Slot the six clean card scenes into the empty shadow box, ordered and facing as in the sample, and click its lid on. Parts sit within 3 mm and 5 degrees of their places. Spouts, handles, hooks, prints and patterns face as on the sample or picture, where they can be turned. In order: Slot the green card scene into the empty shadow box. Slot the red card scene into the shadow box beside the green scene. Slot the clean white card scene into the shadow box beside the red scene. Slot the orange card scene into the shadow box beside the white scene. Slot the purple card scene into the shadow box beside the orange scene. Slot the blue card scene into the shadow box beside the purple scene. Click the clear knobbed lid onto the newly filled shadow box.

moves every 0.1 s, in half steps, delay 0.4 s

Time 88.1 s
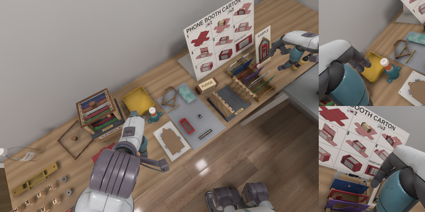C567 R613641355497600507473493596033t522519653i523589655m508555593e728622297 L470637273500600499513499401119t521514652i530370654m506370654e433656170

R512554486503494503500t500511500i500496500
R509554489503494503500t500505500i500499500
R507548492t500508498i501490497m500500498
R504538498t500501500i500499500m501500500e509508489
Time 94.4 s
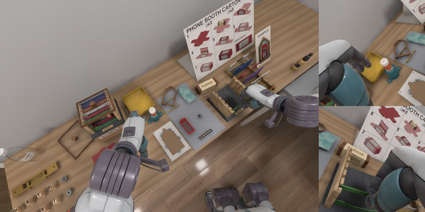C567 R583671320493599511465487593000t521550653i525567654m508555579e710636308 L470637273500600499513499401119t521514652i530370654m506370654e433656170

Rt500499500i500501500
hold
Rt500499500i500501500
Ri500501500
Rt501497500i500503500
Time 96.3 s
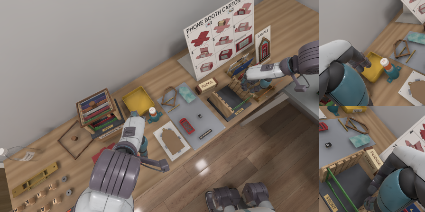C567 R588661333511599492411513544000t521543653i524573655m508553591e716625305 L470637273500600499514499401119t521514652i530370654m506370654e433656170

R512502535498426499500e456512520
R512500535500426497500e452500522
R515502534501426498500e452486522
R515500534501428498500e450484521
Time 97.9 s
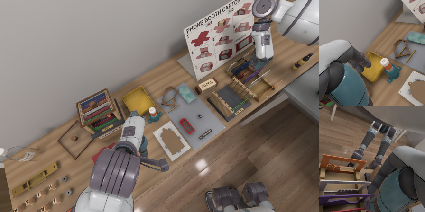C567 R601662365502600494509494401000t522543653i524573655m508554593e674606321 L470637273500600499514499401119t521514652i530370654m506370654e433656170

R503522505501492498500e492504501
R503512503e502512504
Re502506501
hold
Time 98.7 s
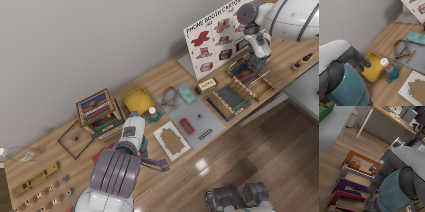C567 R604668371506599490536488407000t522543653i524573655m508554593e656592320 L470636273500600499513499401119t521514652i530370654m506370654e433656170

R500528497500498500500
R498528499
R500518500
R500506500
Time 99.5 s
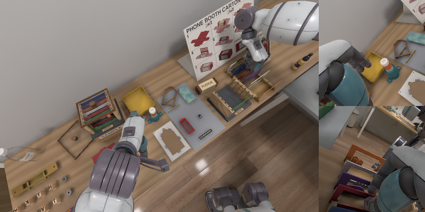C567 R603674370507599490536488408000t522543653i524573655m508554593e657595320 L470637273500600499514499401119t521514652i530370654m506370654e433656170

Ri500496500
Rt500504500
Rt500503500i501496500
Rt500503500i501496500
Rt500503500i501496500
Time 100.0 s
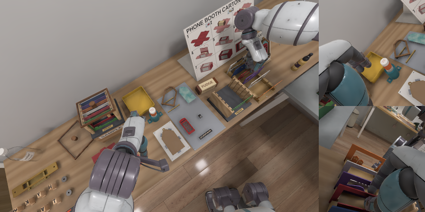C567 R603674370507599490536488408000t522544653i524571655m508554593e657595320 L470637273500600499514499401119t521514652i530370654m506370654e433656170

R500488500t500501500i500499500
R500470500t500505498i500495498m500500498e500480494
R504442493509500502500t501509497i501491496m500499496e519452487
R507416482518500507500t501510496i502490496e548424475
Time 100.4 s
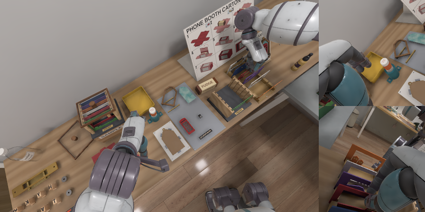C567 R603674370507599490536488408000t522547653i525568655m508554593e657595320 L470637273500600499514499401119t521514652i530370654m506370654e433656170

R512408465534506513500t501510496i502490496m500500496e592404458
R513412448548516518500t501510497m500500496e632414448
R499434443539534513500m500500496e616460460
R478456449518556507500m500500496e566500485
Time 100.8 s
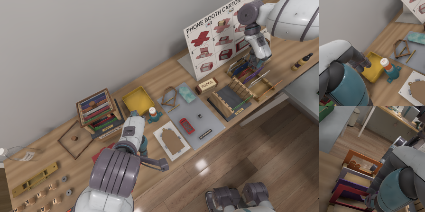C567 R604665369506600494536493407000t522549653i525566654m508554590e658590319 L469637274500600499513499401119t521514652i530370654m506370654e433655170

R460480460503568503500e537528503
R455492466499570502500m500500496e528536508
R459498468497572503500e525536508
R464500469497572503500e528540508
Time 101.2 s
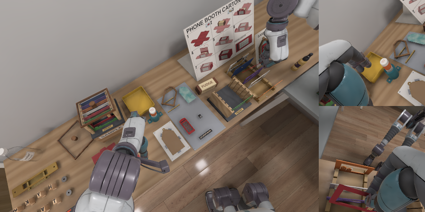C567 R604648360500597524518523404000t522549653i525566654m509554585e681574309 L470636273500600500513500401119t521514652i530370654m506370654e433656170

R467500474497570503500m500501498e526528504
R467504480497570503500
R468502483499572502500e525510495
R469502484499572502500m500501499e526510494
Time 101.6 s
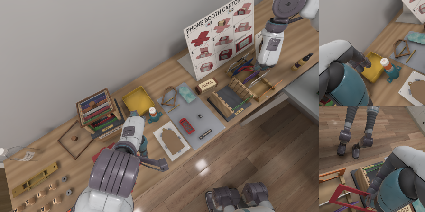C567 R595646352511597522467524409000t522549653i525566654m509554581e687579310 L469637273500600499514499401119t521514652i530370654m506370654e433656170

R472502486499570502500e523494488
R475502489499570502500e523486486
R478502489500570503500e527494487
R481504489500572503500e530496486
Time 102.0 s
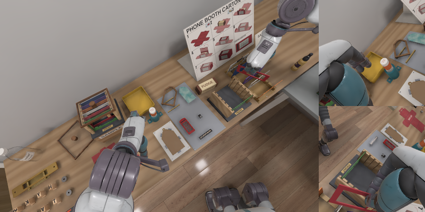C567 R588646347521597513425524438000t522549653i525566654m509555579e692582309 L470637273500600499513499401119t521514652i530370654m506370654e433655170

R488502490499572507500e539506486
R495498488501570514500e553514482
R504500483504568520500e563510473
R510498477507568522500
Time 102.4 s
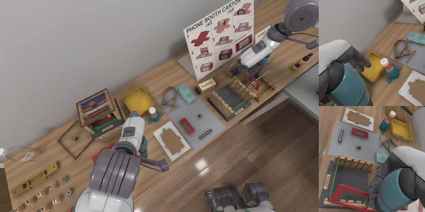C567 R583646344524597501404524485000t522549653i525566654m509556579e697580306 L470637273500600499513499401119t521514652i530370654m506370654e433655170

R509498468510564522500
R506498463511558520500e545496470
R503500463513554519500e538532490
R500506460514556515500e516544509
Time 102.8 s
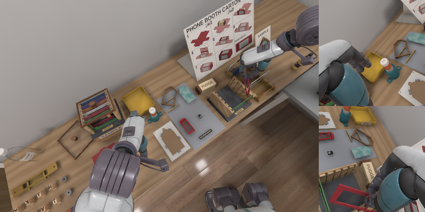C567 R582645341512599493408514536000t522549653i525566654m509556579e706581302 L470637273500600499513499401119t521514652i530370654m506370654e433656170

R494504455512560510500e485540527
R488508458510554506500e463524534
R486516467507542504500
R490520481503526500500
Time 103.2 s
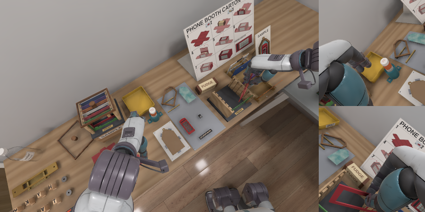C567 R582645333496600501431497573000t522549653i525566654m509556578e717581295 L470637273500600499514499401119t521514652i530370654m506370654e433656170

R497516495501512498500
R501514498
R501512498
R500508500
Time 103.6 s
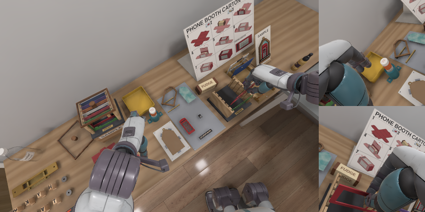C567 R580647325492599510462488592000t522549653i525566654m509556578e712586301 L469637273500600499514499401119t521514652i530370654m506370654e433655170

hold
hold
hold
R503504500
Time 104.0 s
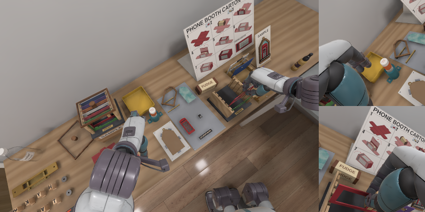C567 R580650325493599511464488593000t522549653i525566654m509556578e709586303 L470636273500600499513499401119t521514652i530370654m506370654e433655170

R504508501
R504514501
R502520501t502510497
R499530502e495510506
R499544502
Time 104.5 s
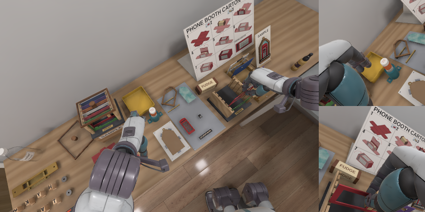C567 R580650325493599510464488593000t522549653i525566654m509556578e709587303 L470637273500600499513499401119t521514652i530370654m506370654e433655170

R500558500498500499500
R500566500e490534515
R500556500e491524511
R498538499e493518508
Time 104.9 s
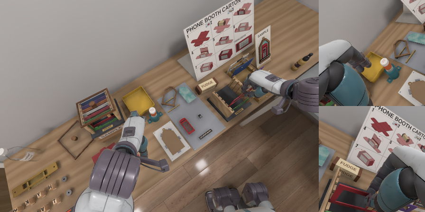C567 R580655325493599510464488593000t522549653i525566654m509556578e709589304 L470636273500600499514499401119t521514652i530370654m506370654e433655170

R498520499e498516506
R500506500
hold
hold
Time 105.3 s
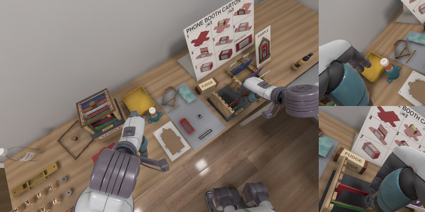C567 R580667325494599510464489593000t522549653i525566654m509556578e707595307 L470637273500600499513499401119t521514652i530370654m506370654e433655170

Rt502508498i501493498
R500502500t500503499i500498499
Rt500499500i500500499
Ri500500499
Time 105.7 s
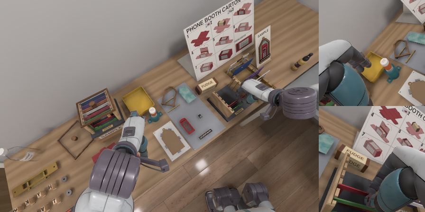C567 R580670325494599510464489593000t522549653i525566654m509556578e707597307 L470637273500600499513499401119t521514652i530370654m506370654e433655170

R499500502t500499500i500501500
R497500503t500499500
Rt501497500i500502500
R499496502i500502500
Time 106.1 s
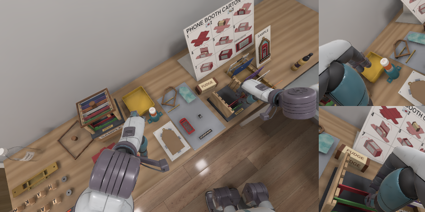C567 R580670325494599510464489593000t522549653i525568654m509556578e707597307 L470637273500600499513499401119t521514652i530370654m506370654e433655170

R499482502m500500501
R503468505t499499500i499502500m500500502
R520458520t499499500i499502500m500499509e528480479
R541456538t499499500m500499506e550482466
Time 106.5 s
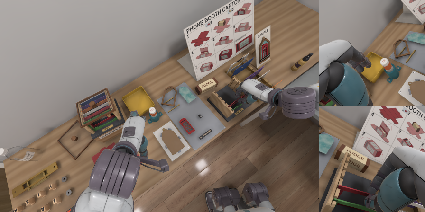C567 R580670326494599510464489593000t522547653i525569654m509556578e707597308 L470637273500600499513499401119t521514652i530370654m506370654e433655170

R562470556m500499509e571500458
R575490570t500499500i500501500m500500507e576516455
R581500575e575522453
R581502575e569524454
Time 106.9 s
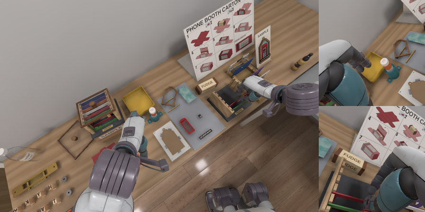C567 R581664327494599510464489593000t522545653i524571654m509555582e710595305 L469637273500600499513499401119t521514652i530370654m506370654e433655170

R578502572m500500501e562520456
R573510568e551524462
R552528550503500500500e534524476
R529550528i500500501e515524492
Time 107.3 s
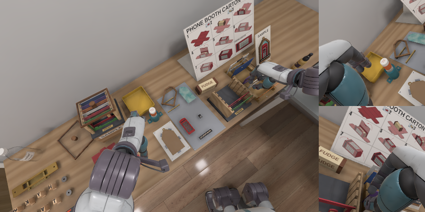C567 R597661341494599509464489593000t522543653i524573654m509554592e725597295 L470637273500600499514499401119t521514652i530370654m506370654e433656170

R511546512
R502536501
R498530499
R498524499
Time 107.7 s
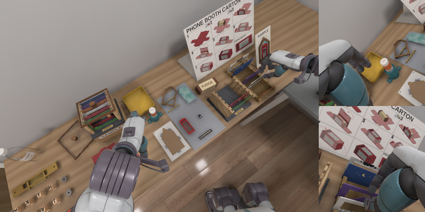C567 R613664355494599510464489593000t522543653i524573654m509554593e735602287 L470637273500600499513499401119t521514652i530370654m506370654e433656170

R500514500
R500504500
hold
hold
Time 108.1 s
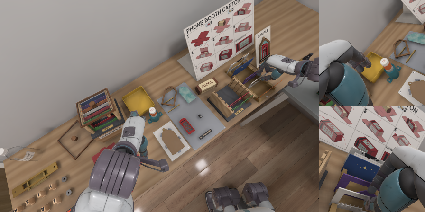C567 R614672356494599510464488593000t522543653i524573655m509554593e736606288 L470637273500600499513499401119t521514652i530370654m506370654e433655170

Ri500497500
Rt500504501i501494500
Ri501493500
Rt500505500i501494499
R500496500t500506499i500496499
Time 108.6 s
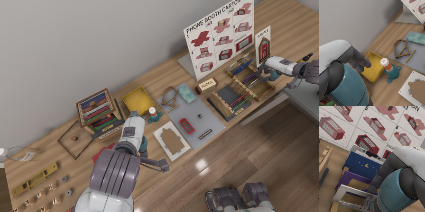C567 R614674356494599510464488593000t522543653i524573655m509554593e736607288 L470637273500600499513499401119t521514652i530370654m506370654e433655170

R500484500t500505498i501494498
R500466500t501509497i502490497m500500496
R500440500t501512496i502486495e502468491
R500420500m500500496e501460490
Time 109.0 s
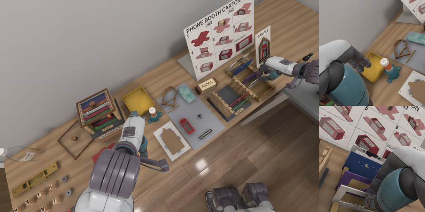C567 R614674356494599510464488593000t522547654i525567656m509554593e736607288 L470637273500600499513499401119t521514652i530370654m506370654e433655170

R497404497i502488496m500500496e498458490
R490402494m500500496e491456495
R464426474m500500496e477456509
R435454452m500500496
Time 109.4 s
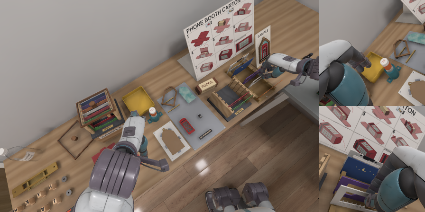C567 R614667356494599511464488593000t521548653i525565655m509554589e736603287 L470637273500600499513499401119t521514652i530370654m506370654e433655170

R419482441
R415494440t502512496m500500496e436466540
R416500438e431466541
R417502437e428470541
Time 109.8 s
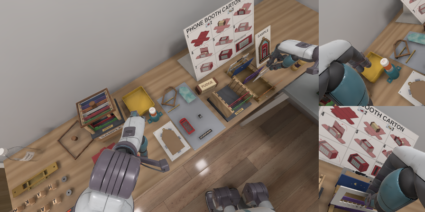C567 R611647354494599511464488593000t521548653i525565655m509554585e734594286 L470636273500600499513499401119t521514652i530370654m506370654e433655170

R422502441499500502500m500502498e426472537
R432504450
R455512466
R476520482
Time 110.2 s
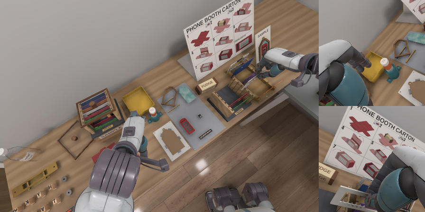C567 R592645341494599511464488593000t521548653i525565655m509554580e721587295 L470637273500600499514499401119t521514652i530370654m506370654e433655170

R491522492
R498520499
hold
hold
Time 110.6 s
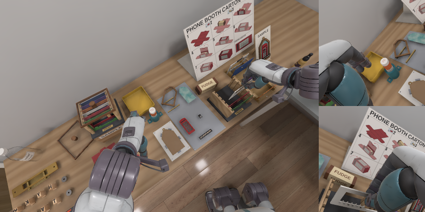C567 R577646330494599510464488593000t522548653i525565655m509556578e707583303 L469637273500600499514499401119t521514652i530370654m506370654e433655170

R500500500
hold
hold
R500504500500502500500
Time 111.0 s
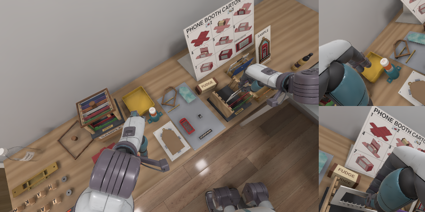C567 R576650330493599510464488593000t522548653i525565655m509556578e705585304 L470637273500600499513499401119t521514652i530370654m506370654e433655170

R498508499500504500500
R498514499500504500500
R500520500e495502503
R502532501
R502542501
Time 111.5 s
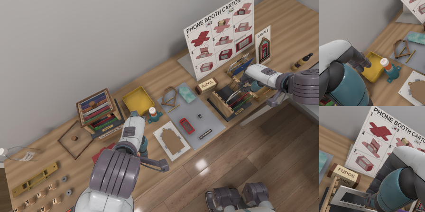C567 R576650330493599510465488593000t522548653i525565655m509556578e705585304 L470637273500600499514499401119t521514652i530370654m506370654e433655170

R500556500
R500564500e495536515
R500558500e495528512
R500540500e496518507
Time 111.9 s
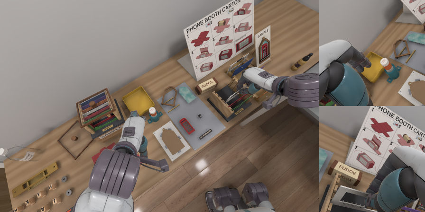C567 R576656330494599510466488593000t522548653i525565655m509556578e704586305 L470637273500600499513499401119t521514652i530370654m506370654e433655170

R500520500
hold
R500500500499500502500
hold
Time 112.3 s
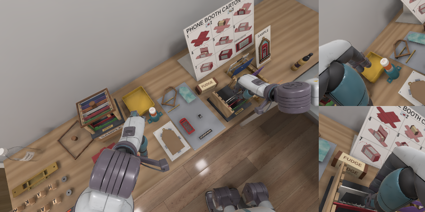C567 R576668330494599510466488593000t522548653i525565655m509556578e703593308 L470637273500600499513499401119t521514652i530370654m506370654e433655170

hold
Rt502509497i501491497
R500502500t500503499i500497499
Rt500499500i500501500
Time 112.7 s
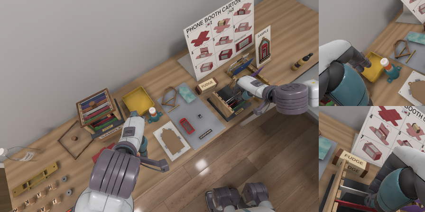C567 R576670330493599510467488594000t522548653i526565655m509556578e703595309 L470637273500600499514499401119t521514652i530370654m506370654e433656170

hold
R499500502t500499500i500501500
R497500503
R497500503t500497500i500503500
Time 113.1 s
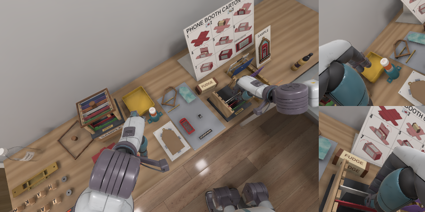C567 R576670330493599510467488594000t521547653i525566655m509556578e703595309 L470637273500600499514499401119t521514652i530370654m506370654e433656170

R499496502t500494499i499507499m500499504
R500482500t500496500m500499507
R503464503500496500500t500498500i499504500m500500507
R517458504495472496500t500501500m500497506e549482471
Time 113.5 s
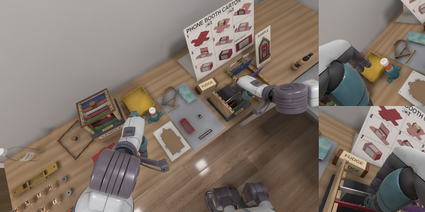C567 R576670330493599510467488594000t521546653i525567655m509556578e703595309 L470637273500600499514499401119t521514652i530370654m506370654e433656170

R532462509490448494500m500499505e577480453
R539474513487442491500m500499505e567474452
R536488513484444488500m500501504
R528494514482444484500
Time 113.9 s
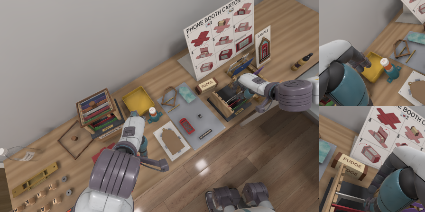C567 R576665330493599509463489592003t521542653i524574655m509555585e704593308 L469637273500600499514499401119t521514652i530370654m506370654e433656170

R525498514483442483500m500500502
R528500511486440483500e501546514
R532500509492434485500m500500501e506568518
R535502509495430490500
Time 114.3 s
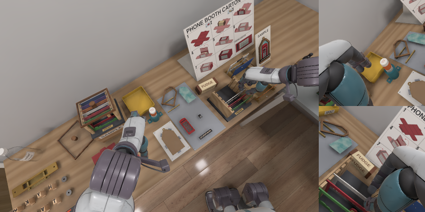C567 R585661332501600497428503569001t521543653i524573655m509554591e716589299 L470636273500600499513499401119t521514652i530370654m506370654e433656170

R533502507498428496500
R533500505500428497500
R533500505498428499500e490524512
R532502506498428499500e487522512
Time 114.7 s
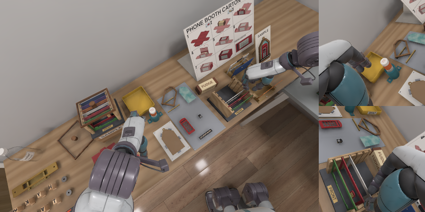C567 R591661334515599493405517528001t521543653i524573655m509554593e718597301 L470637273500600499513499401119t521514652i530370654m506370654e433655170

R532502506498428499500e483518514
R534502506500428497500
R534502506500428497500
R534500506500430497500e476514516
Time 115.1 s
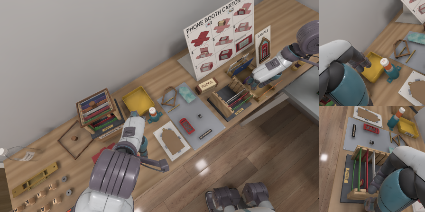C567 R599660335517598502405517475001t521543653i524573655m509554593e718605303 L470637273500600499513499401119t521514652i530370654m506370654e433656170

R536502507496430499500e478504513
R538500509492428501500e477490512
R539500510485428503500e475500513
R541500514477428502500e469514518
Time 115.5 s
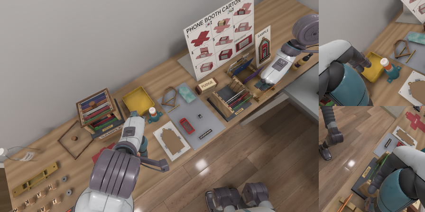C567 R606661337513598511431517430001t521543653i524573655m509554593e715610305 L470637273500600499514499401119t521514652i530370654m506370654e433655170

R542508515472430499500e456508523
R539516515471430496500e450474521
R532528512478434495500e449452517 Le500498500
R523542507487442494500e451442514
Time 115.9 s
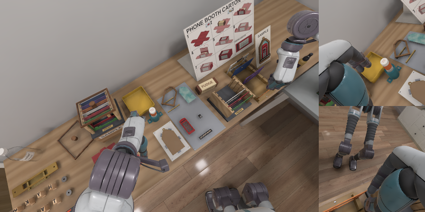C567 R614660338504600508477509403001t521543653i524573655m509554593e711610308 L470636273500600499513499401119t521514652i530370654m506370654e433655170

R514544502494464495500e464450506
R506538500e476466503
R502532501e487476500
R502524501e489484501
